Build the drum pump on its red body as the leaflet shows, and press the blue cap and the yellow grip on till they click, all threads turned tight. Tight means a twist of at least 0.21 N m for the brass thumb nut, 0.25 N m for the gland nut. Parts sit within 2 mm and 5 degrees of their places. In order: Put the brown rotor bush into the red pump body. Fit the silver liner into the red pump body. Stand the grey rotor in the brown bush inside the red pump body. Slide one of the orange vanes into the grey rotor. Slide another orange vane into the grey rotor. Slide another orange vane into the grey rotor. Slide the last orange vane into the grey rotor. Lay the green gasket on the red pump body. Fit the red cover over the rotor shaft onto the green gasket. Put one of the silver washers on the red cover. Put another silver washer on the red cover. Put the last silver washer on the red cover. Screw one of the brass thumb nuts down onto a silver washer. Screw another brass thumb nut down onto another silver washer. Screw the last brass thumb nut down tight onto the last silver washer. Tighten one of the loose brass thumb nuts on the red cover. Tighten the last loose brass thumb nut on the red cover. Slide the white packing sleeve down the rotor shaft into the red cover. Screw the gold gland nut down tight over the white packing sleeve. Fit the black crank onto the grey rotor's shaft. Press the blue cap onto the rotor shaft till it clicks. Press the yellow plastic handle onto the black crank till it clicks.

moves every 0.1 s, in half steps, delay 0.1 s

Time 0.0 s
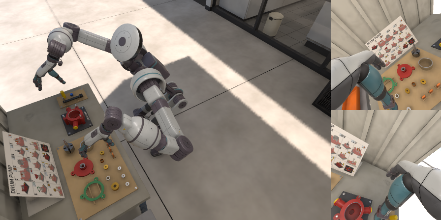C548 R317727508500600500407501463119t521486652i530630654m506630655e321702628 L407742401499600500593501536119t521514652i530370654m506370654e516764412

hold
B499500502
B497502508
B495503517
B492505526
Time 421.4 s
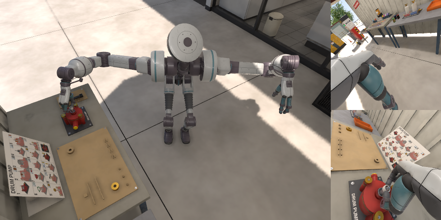C548 R331778503499600498477498403009t524537633i526576635m509556579e370764629 L674742478500600499499501600119t521514652i530370654m506370654e702763586

R500510500
R500512500
R500512502
R500510502
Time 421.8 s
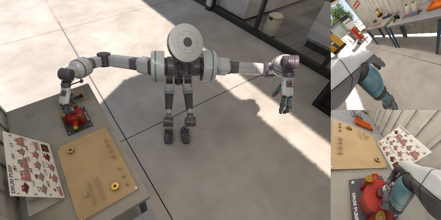C548 R331781503499600498477498403009t524537633i526576635m509556579e370765629 L674742478500600499499501600119t521514652i530370654m506370654e702763586

R500510500
R500510500
R500510500
R500508500
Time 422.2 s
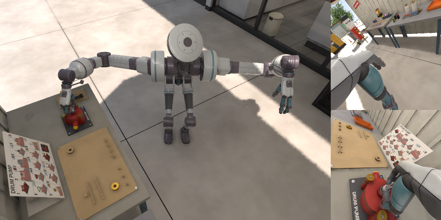C548 R331783503499600498477498403009t524537633i526576635m509556579e370765630 L674742478500600499499501600119t521514652i530370654m506370654e702763586

hold
hold
R500500500
hold
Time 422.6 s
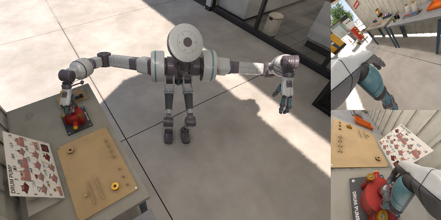C548 R331784503499600498477498403009t524537633i526576635m509556579e371765630 L674742478500600499499501600119t521514652i530370654m506370654e702763586

Rt501502499i500498499
R500500500500498500500t500501500i500499500
Rt500499500i500501500
hold
Rt500499500i500501500
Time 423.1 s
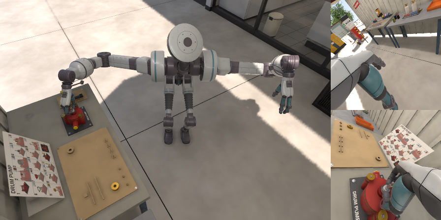C548 R331784503499600498478498403010t524536633i526577635m509556579e371766630 L674742478500600499499501600119t521514652i530370654m506370654e702763586

Rt500498500i500501500
R500492500t500494501i499505500
R500478500t500493500i499508500m500499506
R500464500t500496500m500500507
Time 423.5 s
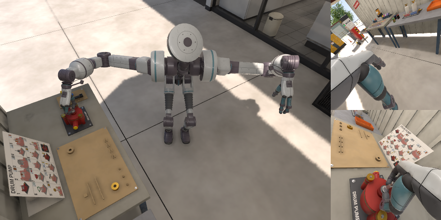C548 R331782503499600498478498403016t524532634i526580635m509556579e370765630 L674742478500600499499501600119t521514652i530370654m506370654e702763586

R500454500t500500499m500500507e493486491
R500452500t500502500m500500507
R500458500m500499506
R500468500m500499505
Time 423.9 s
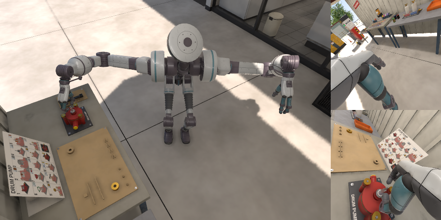C548 R331773503499600498478497403020t524530633i525586635m509555589e369763628 L674742478500600499499501600119t521514652i530370654m506370654e703763586

Rm500499503
R500498500
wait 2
Rt500499501i500501502m500500501
Rt501494509i499509511m499501511
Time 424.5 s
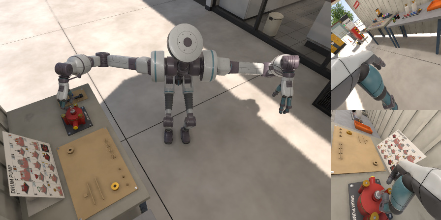C548 R331770503499600498478498403019t524531633i525586635m509554593e368763626 L674742478500600499499501600119t521514652i530370654m506370654e703763586

Rt500479518i500525519m498515539
Rt501468518i502533516m497541555
Rt498464510i505529508m498566548
Ri505520500m499560525
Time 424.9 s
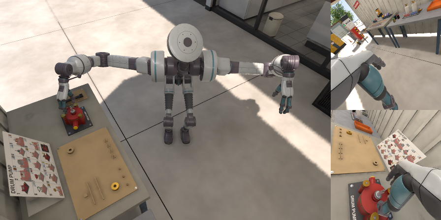C548 R331770503499600498478498403070t525506652i526616655m506577641e368763626 L674742478500600499499501600119t521514652i530370654m506370654e703763586

Rt497488499m500538506
Rt498495499m500517500
Rm500507499
hold
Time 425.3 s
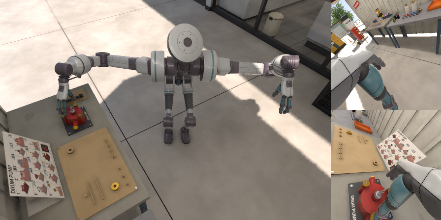C548 R331770503499600498478498403119t521487652i530629654m506628655e368763626 L674742478500600499499501600119t521514652i530370654m506370654e703763586

R506498491t500506501i500496501m500497500
R521496471t500510502i500493501m500492500
R537496447t500513501i500491500m500489500
R553502426t500512501i500494499m500489500
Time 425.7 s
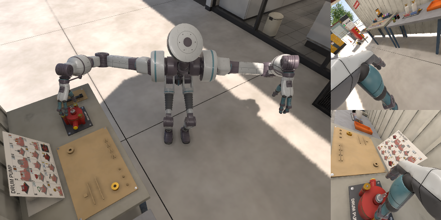C548 R334769499500600497478497403108t521494653i529620656m506625655e368762625 L674742479500600499499501600119t521514652i530370654m506370654e703763586

R561508413t500511500m500489500e480478450
R564512409t500510500i500496499m500489500e480472448
R564516409t500510500i500493500m500489500
R563518411t500510500i500490500m500489500
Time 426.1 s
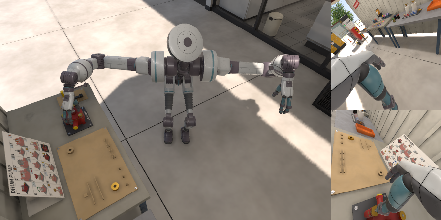C548 R347771480499600498478498403085t521507654i529614655m506611655e363757613 L674742478500600499499501600119t521514652i530370654m506370654e702763586

R563518411t500510500i500489500m500489500
R565518411i500490500m500495500
R564518409t500501500i500491500m500495500
R563518411t500501500i500496500
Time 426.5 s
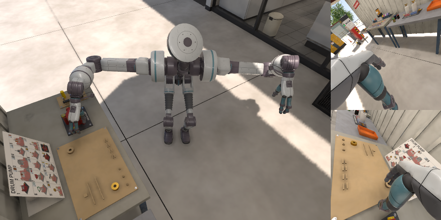C548 R361775460499600498478498403063t521518654i529601655m506600655e359753598 L674742478500600499499501600119t521514652i530370654m506370654e702763586

R563518411t500499500i501500500m500499500
R563516411t500505499i500498499m500498499
R563516411498500502500t500501500i500498500m500499500
R563518411t500501500i500498500
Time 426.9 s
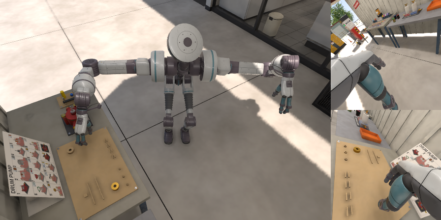C548 R374779440499600498478498403058t522519653i530598654m506597654e358748579 L674742478500600499499501600119t521514652i530370654m506370654e703763586

R563518411
R563518411e513486409 Le500500502
R563518411
R563520411498500500500
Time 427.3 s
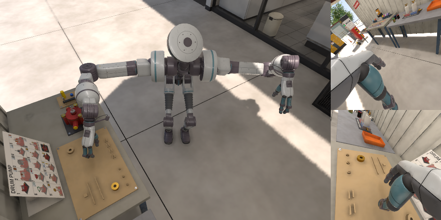C548 R388783420499600498478498403058t521519653i530597655m506597655e360743559 L674742478500600499499501600119t521514652i530370654m506370654e703762586

R562516409
R563516411
R563516411e536496407 Le500500502
R563516411
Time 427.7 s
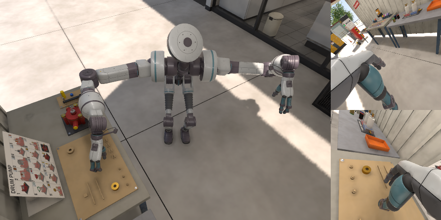C548 R402787400499600498478498403058t521519653i530597655m506597655e366740537 L674742478500600499499501600119t521514652i530370654m506370654e703762586

R561520413
R558516416
R551514427
R535510447e532508451
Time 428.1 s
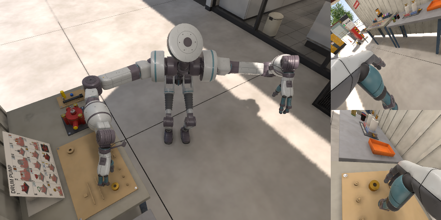C548 R415791381499600498478498403058t521519653i530597655m506597655e376739517 L674742478500600499499501600119t521514652i530370654m506370654e703762586

R519504471496500499500e516512474
R506502489e506504491
hold
hold
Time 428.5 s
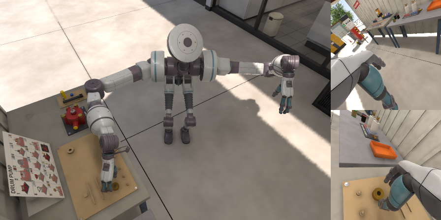C548 R419792376499600497478497403058t521519653i530597655m506597655e381740510 L673742478500600499499501600119t521514652i530370654m506370654e703762586

hold
R509514497
R513528496
R513538496
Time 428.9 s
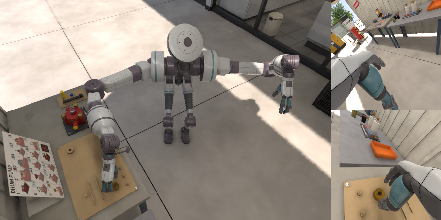C548 R420794375500600496478496403058t521519653i530597655m506597655e381740509 L674742478500600499499501600119t521514652i530370654m506370654e703762586

R507538497
R502532498
R500524500
R500514502
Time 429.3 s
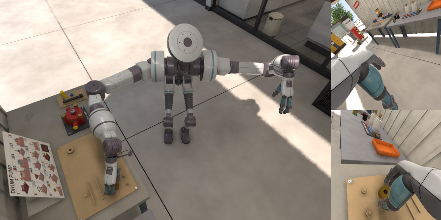C548 R421802375499600496478496403058t521519653i530597655m506597655e382742508 L674742478500600499499501600119t521514652i530370654m506370654e703762586

R500506502
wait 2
Rt500501500i500498500m500498500
Rt500505500i500495500m500495500
Ri500495500m500495500
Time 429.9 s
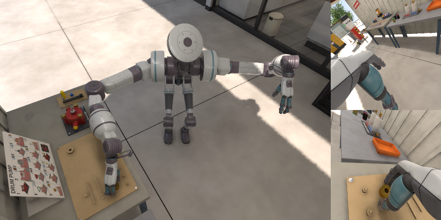C548 R421803375499600496478496403056t521519653i530596655m506596655e381742508 L674742478500600499499501600119t521514652i530370654m506370654e703762586

Ri500495500m500495500
Rt500504500i500494500m500495500
Rt500504500i500494500m500495500
Rt500504500i500494500m500495500
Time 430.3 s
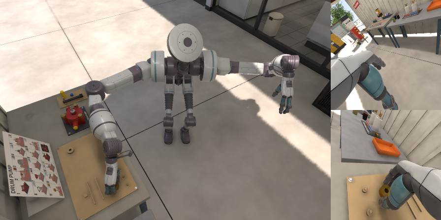C548 R421803375499600496478496403044t522525653i530589655m506589655e381742508 L674742478500600499499501600119t521514652i530370654m506370654e703762586

Rt500505500i500494500m500495500
Rt500505500i500494500m500495500
Rt500501500i500498500m500499500
Rt500506499i500496499m500499499
Rt501512497i500493498m500497498
R500496500t501516496i500491497m500496498
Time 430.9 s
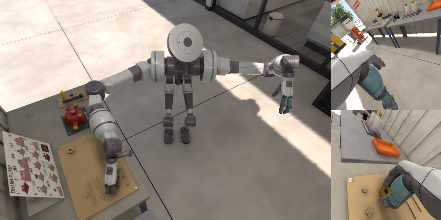C548 R421803375499600496478496403037t522527654i530584655m506585655e381742508 L674742478500600499499501600119t521514652i530370654m506370654e703762586

R497478504
R489456514t501515497i499490498m500494499e489492514
R470452544500502500500
R450458571500504500500
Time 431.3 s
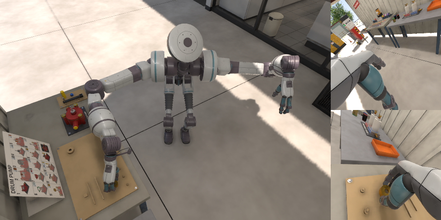C548 R420797377499600496478496403035t522529653i530584655m505585654e380741510 L674742478500600499499501600119t521514652i530370654m506370654e703762586

R440466583500504500500
R437472587
R439476587502504500500e457508588
R439476587
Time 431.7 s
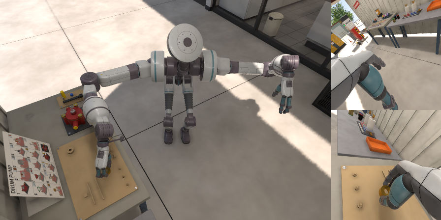C548 R407790396499600496475495403035t522529653i530584655m505584655e370740527 L673742478500600499499501600119t521514652i530370654m506370654e703763586

R437476587502504500500
R437476589
R439474587500502498500
R437476587500504498500
